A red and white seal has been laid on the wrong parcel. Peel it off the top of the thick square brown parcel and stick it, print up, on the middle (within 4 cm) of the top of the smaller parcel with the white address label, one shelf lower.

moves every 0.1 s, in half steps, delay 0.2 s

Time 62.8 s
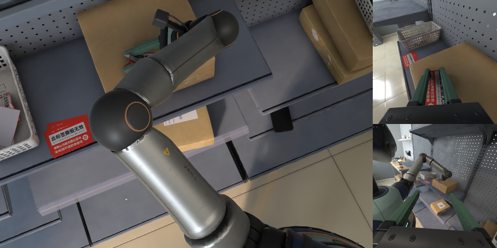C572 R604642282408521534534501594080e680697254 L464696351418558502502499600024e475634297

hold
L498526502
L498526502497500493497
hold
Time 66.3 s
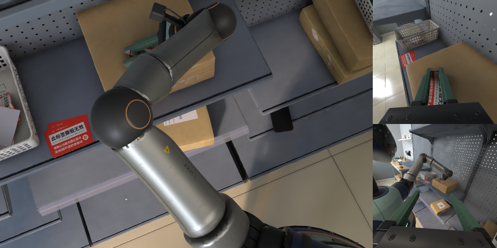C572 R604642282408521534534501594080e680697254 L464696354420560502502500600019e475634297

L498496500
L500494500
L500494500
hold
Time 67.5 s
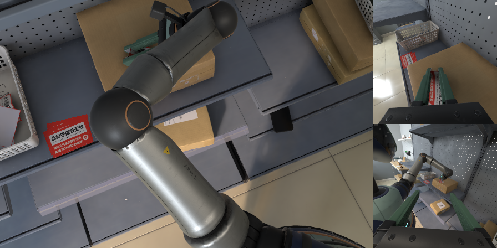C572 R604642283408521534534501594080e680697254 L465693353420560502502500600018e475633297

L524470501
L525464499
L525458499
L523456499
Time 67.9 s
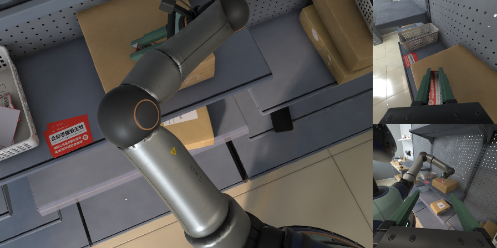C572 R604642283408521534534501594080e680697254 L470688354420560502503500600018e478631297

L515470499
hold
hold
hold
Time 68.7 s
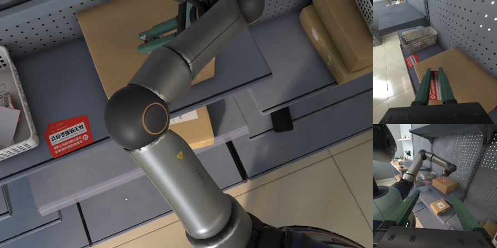C572 R604642283408521534534501594080e680697254 L475680353420560506507500600018e481627295

L537500498501536496500
L539496501501536496500
L541496501503534497500
L541496501502534498500
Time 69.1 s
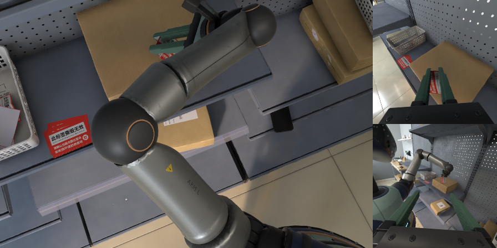C572 R604642283408521534534501594080e680697254 L482680353426562525531499595018e478626290

L543496502500534498500
L543496502503534497500
L541498499503536497500
L541498499501536496500
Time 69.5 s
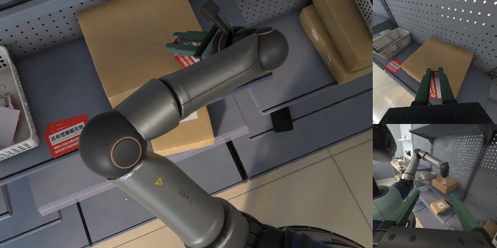C572 R604642282408521534534501594080e680697254 L490679353434563542552497585018e474626286

L543498500501534496500e472522489
L544500498501534496500e471524491
L542502497499536494500
L540502497499534494500
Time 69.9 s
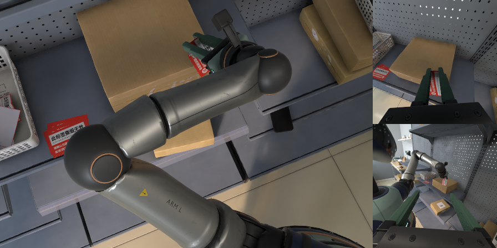C572 R604642282408521534534501594080e680697254 L501679353452563560575494566018e469630282

L540504497501534494500
L542504495501534494500
L543504493499534494500
L543504493499536494500
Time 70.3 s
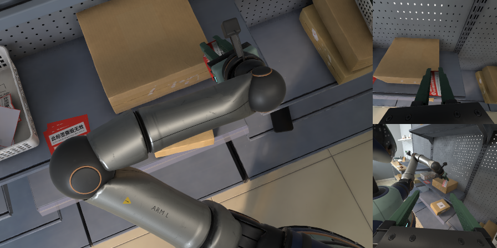C572 R604642282408521534534501594080e680697254 L510680352473565571589490544018e462636280

L543506493500536492500
L541508491500534492500
L543508491500534492500
L545508490501534494500
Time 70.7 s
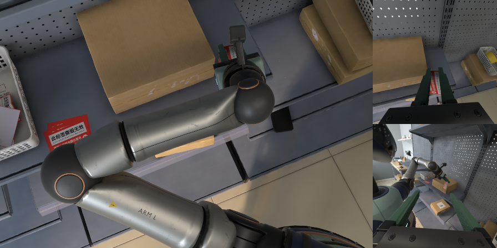C572 R604642282408521534534501594080e680697254 L519681351496566575597485519018e456645280

L543512489499534494500
L544514487499534494500
L544518487497534493500
L544522487497534493500
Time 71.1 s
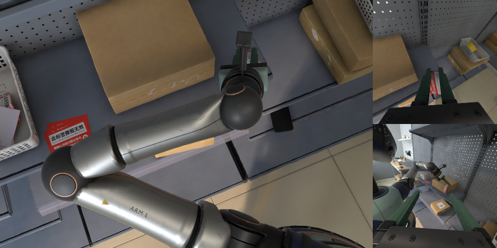C572 R604642282408521534534501594080e680697254 L529683348519565573598480493018e451657282

L544528487497536493500
L544534485495534495500
L544540485495534495500
L545548484495534495500e516580520
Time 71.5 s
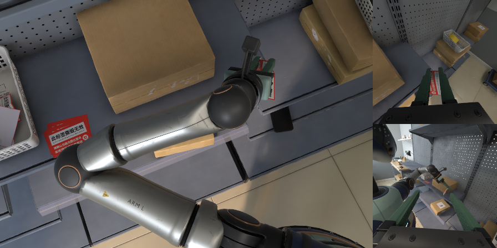C572 R604642282408521534534501594080e680697254 L537687346538565565592476470018e450674288

L544558485495534495500e516580510
L543568483495534495500
L541580481497530493500
L538590478502528492500
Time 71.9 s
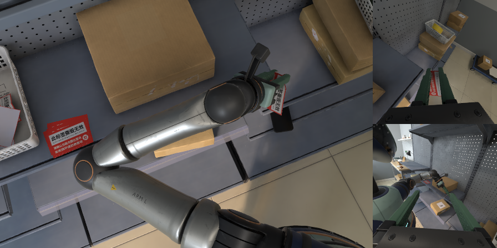C572 R604642282408521534534501594080e680697254 L548700342558566548579470446018e453691292

L526596477504520493500
L511598478506512493500
L494596480507504495500
L480596481509498498500
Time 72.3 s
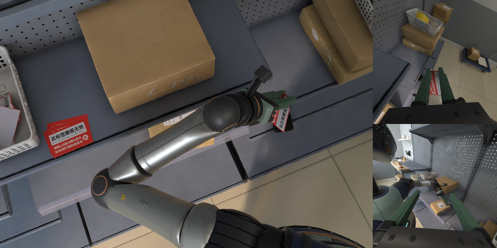C572 R604642283408521534534501594080e680697254 L555718338569562538567467433018e457712285

L465594484512490501500
L451590489513484505500
L436584492513480507500
L425578495512476509500
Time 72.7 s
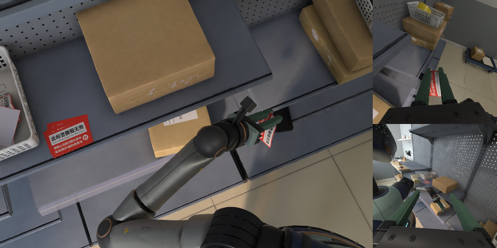C572 R604642282408521534534501594080e680697254 L550741334569557544567471432018e458724262

L416568501514472509500
L410560506514470509500e524492411
L409554512512468511500e529496429
L408548516512468511500e536506441
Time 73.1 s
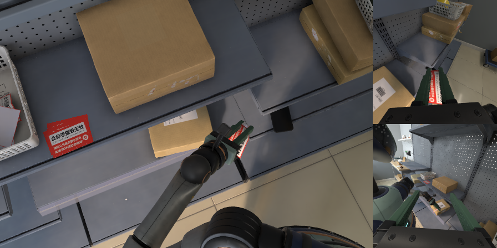C572 R604642282408521534534501594080e680697254 L533758333556555562581482444018e462725237

L407542520512468509500e544516451
L404542523510468509500e559530458
L403542529510466509500e563538473
L405540530509466506500e556538490
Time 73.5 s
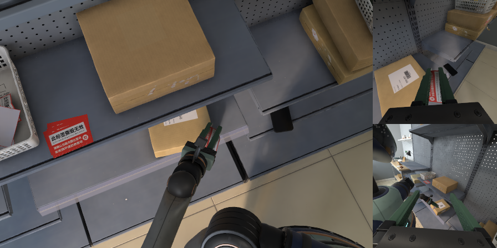C572 R604642282408521534534501594080e680697254 L515767337538552576592492461018e469725224

L420534529505472505500
L433528526503476505500
L452520520502482502500
L466514513502488502500
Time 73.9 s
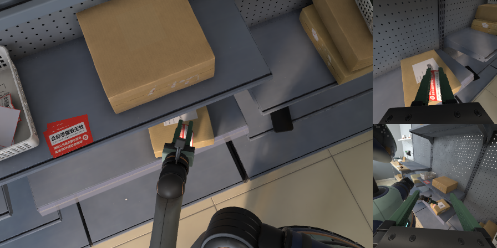C572 R604642282408521534534501594080e680697254 L493776344514548586599499485018e480733221

L482506506
hold
L500500500
hold
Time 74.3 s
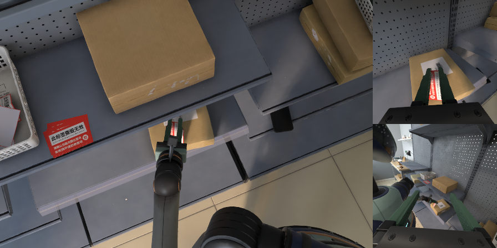C572 R604642283408521534534501594080e680697254 L487778346507547588600500492018e484737223

L501500504
L502502519498498500500
L502506537496498501500
L504510556492500500500
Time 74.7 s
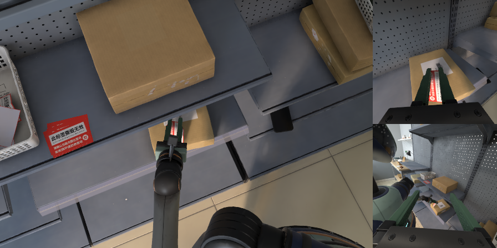C572 R604642282408521534534501594080e680697254 L487779347507548588600500493018e484737223

L503514568490500500500
L504520571490500500500
L505526567489500502500e497518577
L505532552489500502500e497510565
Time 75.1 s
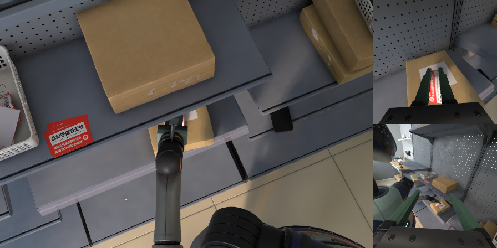C572 R604642282408521534535501594080e680697254 L488781360506553585600500493018e486743235

L503534542492500500500e503508552
L502532527494500501500e504506538
L502526519496500501500e504504528
L501518513496500499500e504502517
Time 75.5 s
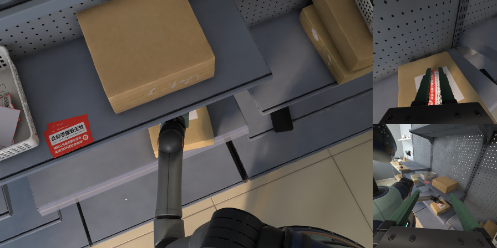C572 R604642282408521534535501594080e680697254 L488788371506559581600500493018e486746250

L502512509498500500540
L502506502498500500540
L500500500500500500540
L500498500500500500532
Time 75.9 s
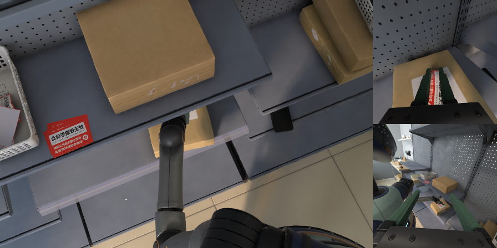C572 R604642283408521534535501594080e680697254 L489792374506560580600500493019e486747254

L500500500
hold
hold
hold
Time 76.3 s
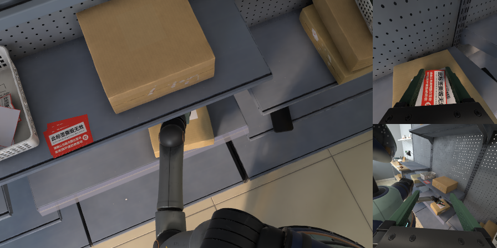C572 R604642283408521534534501594080e680697254 L489792374506561579600500493059e486747255

L500498500
L500492500
L500486500
hold
